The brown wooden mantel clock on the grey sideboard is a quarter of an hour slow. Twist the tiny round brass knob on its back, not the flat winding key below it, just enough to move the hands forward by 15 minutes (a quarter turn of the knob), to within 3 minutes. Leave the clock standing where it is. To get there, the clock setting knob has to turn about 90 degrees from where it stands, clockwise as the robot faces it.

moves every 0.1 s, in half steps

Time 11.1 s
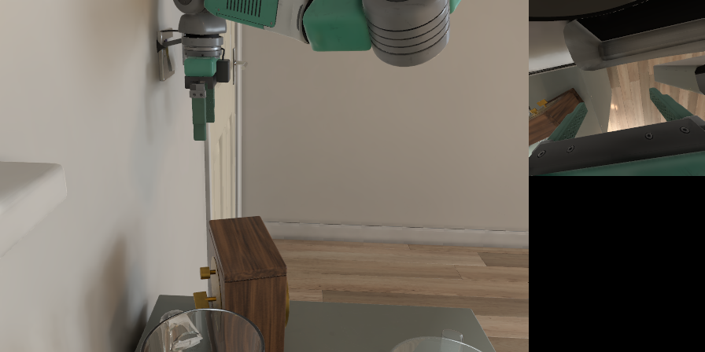C520 R474559460500600500502500600110e544506410

R500500500500500500492
R500502487502498499500
R502506466504496501484
R503510438507494502500
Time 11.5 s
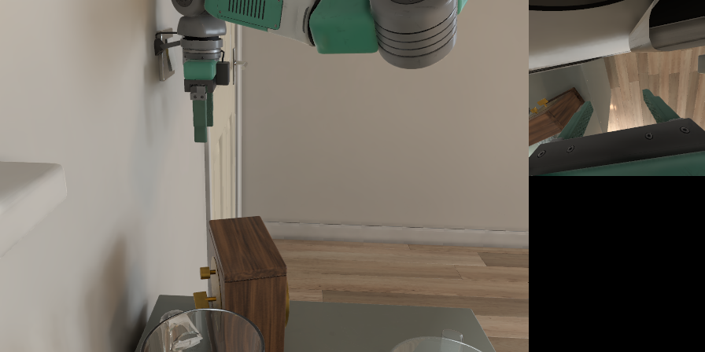C520 R474560455500600502501498600088e546506408

R504514421511494501486
R502514409513492500500e548502466
R503516405513492500486e548500466
R504516402511490501500e545500471
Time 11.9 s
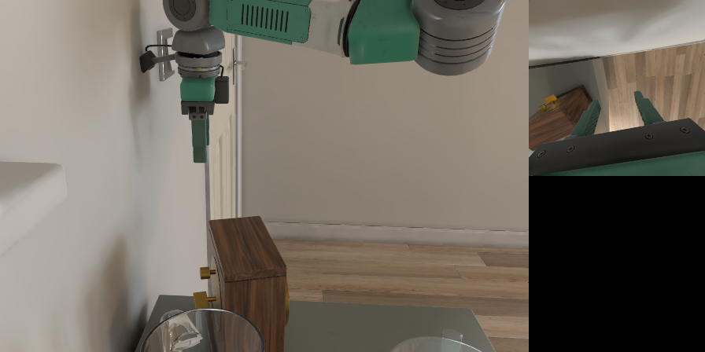C520 R475563436499599511495489599060e556507401

R504516402511490503485e542500474
R503514405511490503500e535496478
R504516402513492500487e527494481
R503516405513492500500e520492483
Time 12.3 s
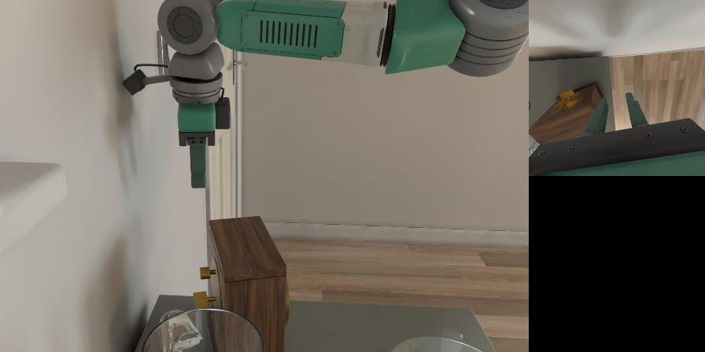C520 R476566416497598520488479597032e563507397

R503514405511492503497e513490483
R503512411509492503500
R504512419509492501500
R503512430508492499500
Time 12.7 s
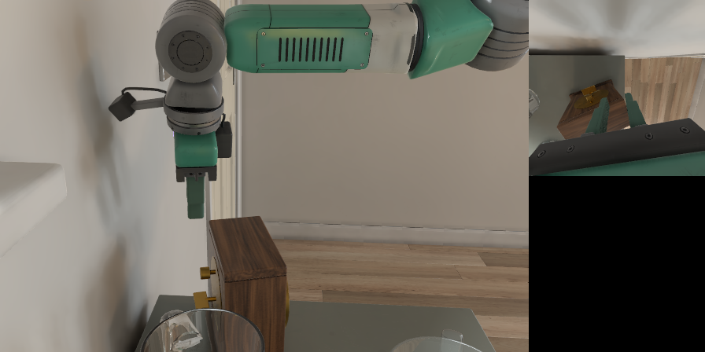C520 R477569397494596528483472594029e566505394

R501510437508494499500
R501508445507494502500
R502506453504496501500
R502506461504496501500
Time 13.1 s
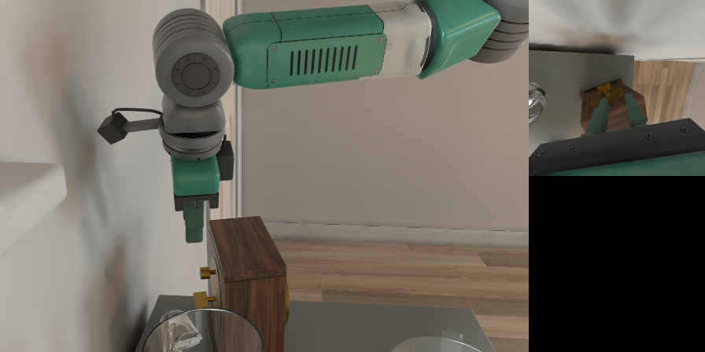C520 R477571386493594532480467592029e564502393

R499504471
R500504481502498499500
hold
R499500498
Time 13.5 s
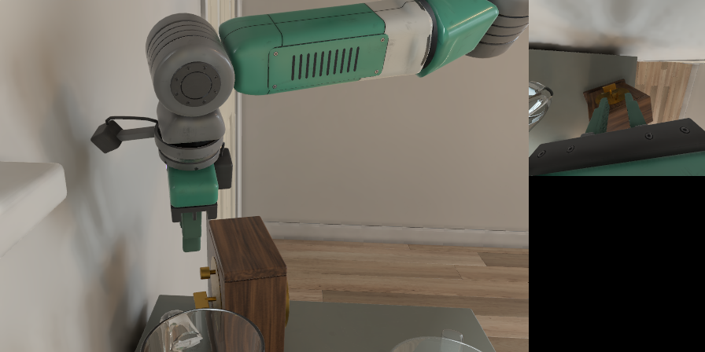C520 R477571383492594534479465591029e562501392

hold
hold
R501510502
R503526503
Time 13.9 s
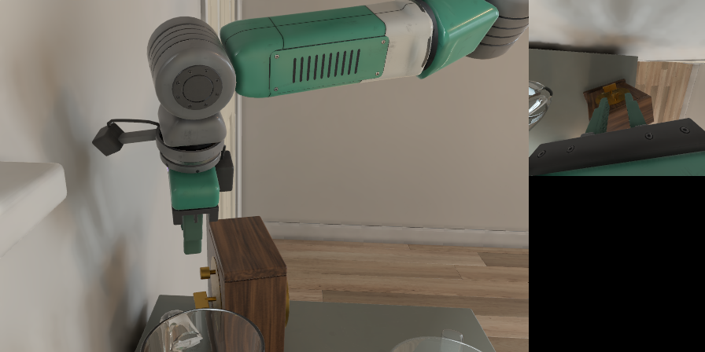C520 R477573383492594534479466591029e562501392

R506538506e502508506
R507544508e501510508
R505544509e499512515
R504542511e499510515
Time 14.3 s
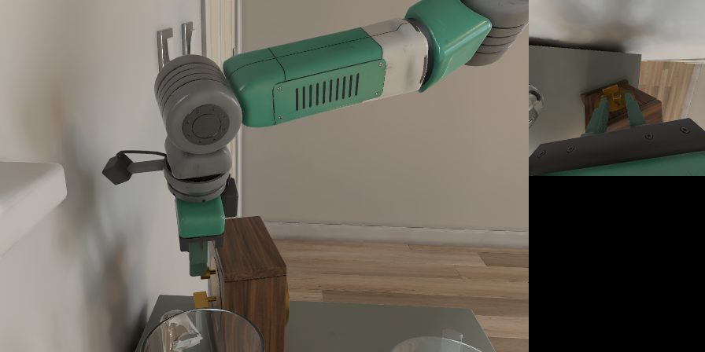C520 R478582385492594534479465591029e561503395

R503534510498500501500
R503528510
R501524508
R500520506
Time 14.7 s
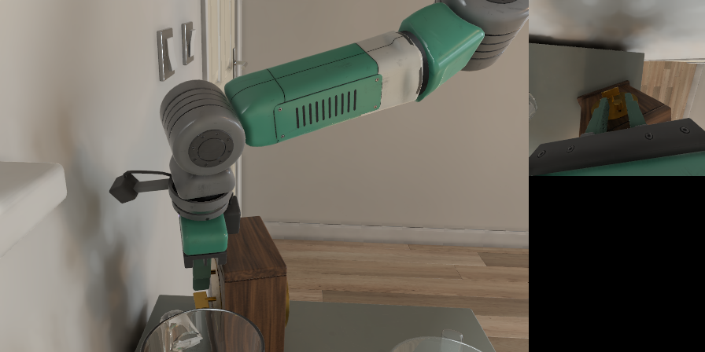C520 R479588387492594533479466592029e560505397

R499510503
R501504502
hold
R500500500
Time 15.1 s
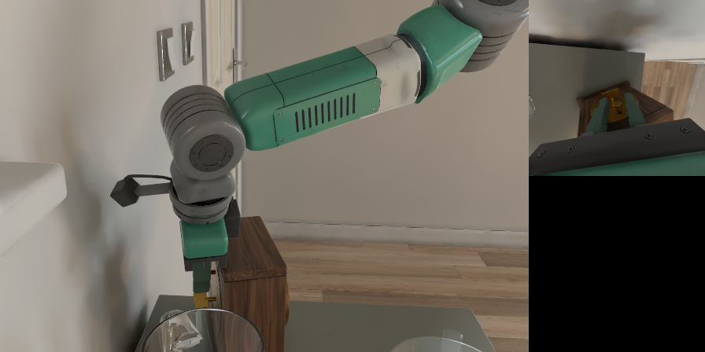C520 R479589387492594533479466592029e560506397

R499500498500500500471
hold
hold
hold
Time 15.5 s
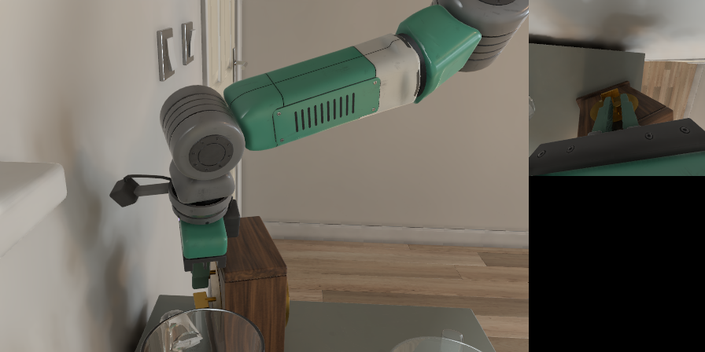C520 R479589387492594533479466592015e560505397

hold
R500500500494500500500
R499500498485500499500
R501500497475500495500
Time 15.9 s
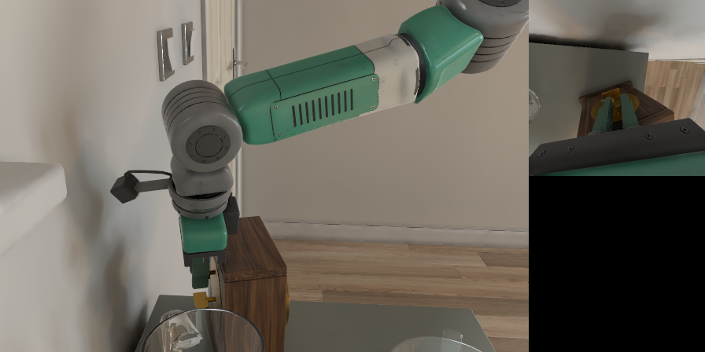C520 R479589387493596526478473594015e561506397

R501500497470500493500
R501500497466500492500
R501500497462500491500
R502500499462502491500
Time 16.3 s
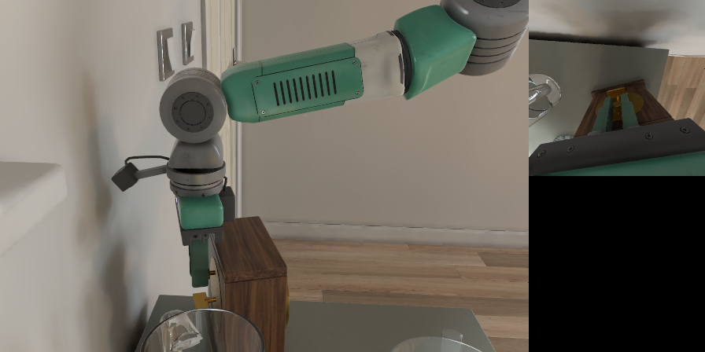C520 R479589386500600499477501597015e562506397

R502500499462502491500e485492500
R502500499463500491500
R502500499466500492500
R502500499470500493500
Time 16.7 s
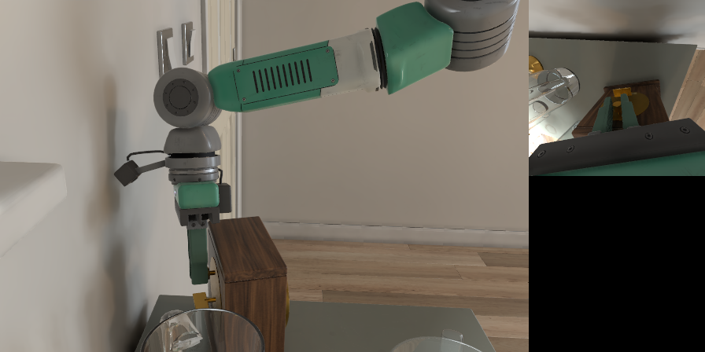C520 R479589386505597475477526594015e559505398

R501500502475500493500
R501500502479500494500
R501500502484500495514
R501500502491500497500
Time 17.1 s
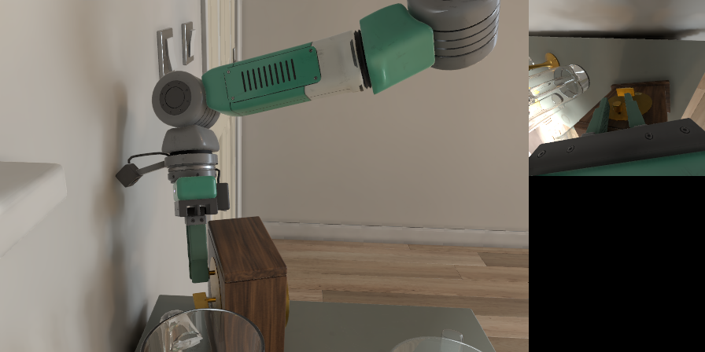C520 R479589386509590458479543588029e555505400

hold
R502500499506500500500
R500500500520500504500
R500500500532500507500
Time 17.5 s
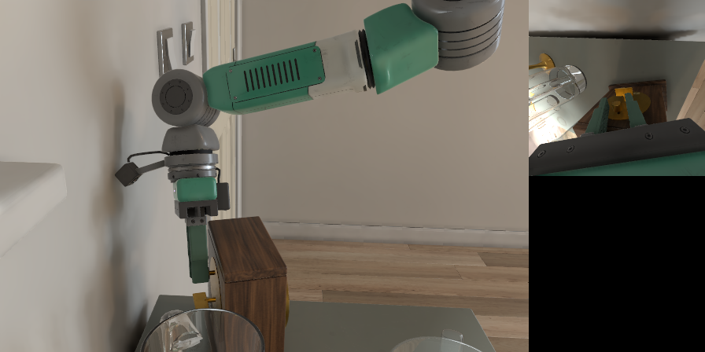C520 R479589386508594466478535591029e556505400

R501502502540500508500
R499502504547502510500e528500483
R499500504550500511500
R499498503548500512500
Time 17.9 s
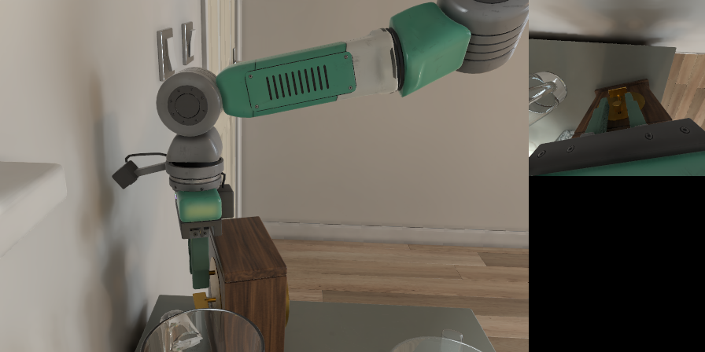C520 R479589386500600499477501597029e561506397

R499500504544500511500
R501500502537500509500
R499500503533500506500
R499500503527500506500
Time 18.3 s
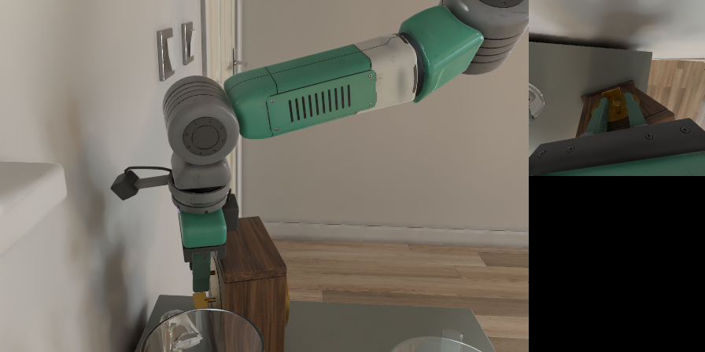C520 R479589387494596526478474594029e562506397

R499500503521500506471
R503500501513500502500
hold
R500498500
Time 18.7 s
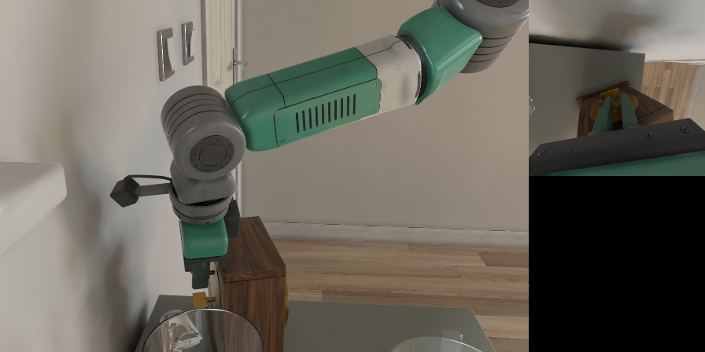C520 R479589387492594533478466592015e560506397

hold
R500500500494500500500
R502500499486500496500
R501500497477500495500
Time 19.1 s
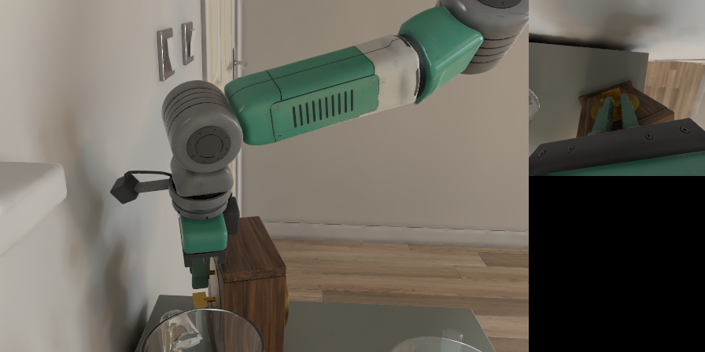C520 R479589387493596528478471593015e561506397

R501500497468500493500e508496493
R501500497464502493500
R501500497462502491500
R501500497462500491500
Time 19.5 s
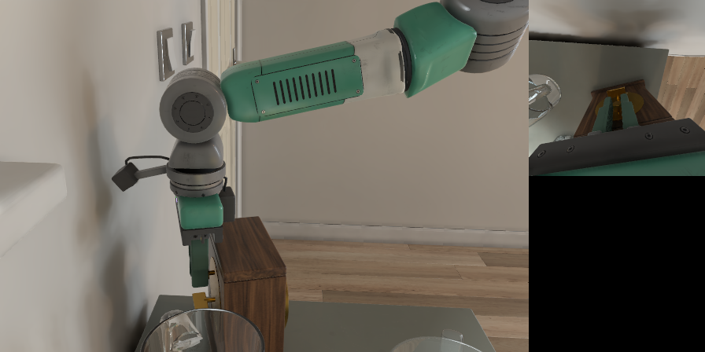C520 R479589386500600499477501597015e562506397

R502498499462500491500
R502498499463500491500
R502500499465500490500
R500500500470500493500
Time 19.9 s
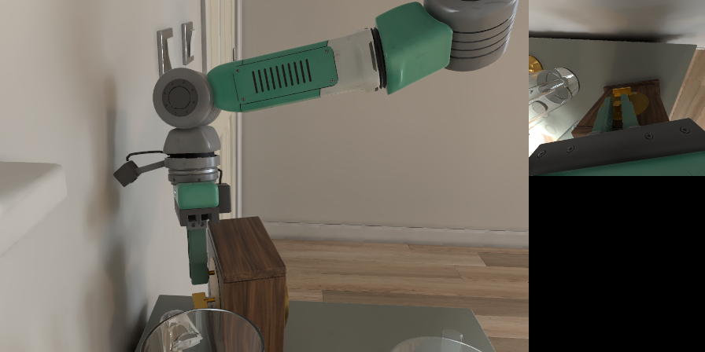C520 R479589386506596472478528593015e558505398

R502498499475500493500
R503498501479500494500
R503498501484500495500
R501500502491500497500
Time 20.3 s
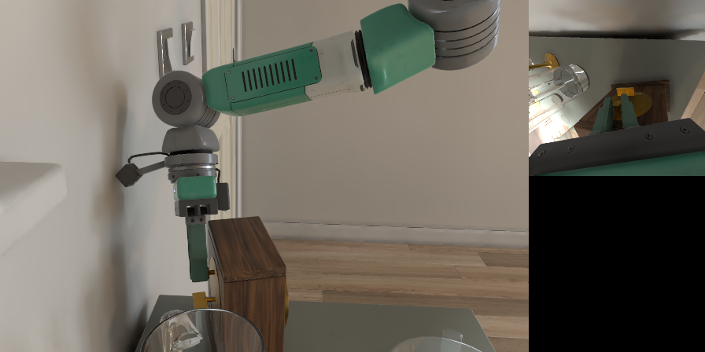C520 R479589385509591459479542588015e555505400

R501500502
R501500502499500498500e496494495
hold
hold
